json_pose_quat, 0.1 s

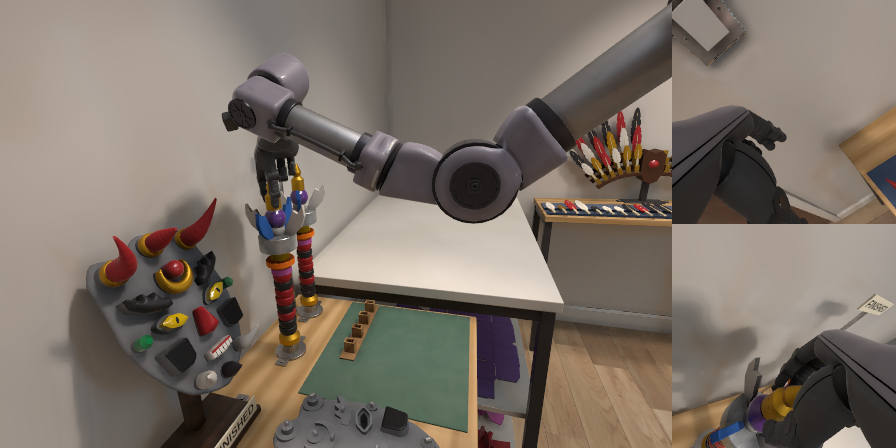R 662 -320 346, 0 0 -100, 65 -76 0, 36, tips 15 21 124, 23 72 125, 5 72 125, -11 40 65, -27 38 58. L 592 425 282, 0 0 -100, -100 0 0, 96, tips 15 12 123, 26 -105 124, 5 -106 125, -16 -106 122, -40 -102 103. Base. Camera 307 264 500, 35 -89 -30, -94 -34 -6
{"right": {"position": [0.662, -0.320, 0.346], "rotation": [0.002, -0.938, -0.347, 0.001], "gripper": 0.036, "thumb": [0.015, 0.021, 0.124], "index": [0.023, 0.072, 0.125], "middle": [0.005, 0.072, 0.125], "ring": [-0.011, 0.040, 0.065], "little": [-0.027, 0.038, 0.058]}, "left": {"position": [0.592, 0.425, 0.282], "rotation": [0.000, 0.707, -0.707, 0.000], "gripper": 0.096, "thumb": [0.015, 0.012, 0.123], "index": [0.026, -0.105, 0.124], "middle": [0.005, -0.106, 0.125], "ring": [-0.016, -0.106, 0.122], "little": [-0.040, -0.102, 0.103]}, "base": [0.000, 0.000, 0.000]}

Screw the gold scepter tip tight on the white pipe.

{"right": {"position": [0.661, -0.320, 0.347], "rotation": [0.002, -0.841, -0.542, 0.001], "index": [0.022, 0.072, 0.125], "little": [-0.027, 0.038, 0.059]}, "left": {"position": [0.592, 0.424, 0.282]}}
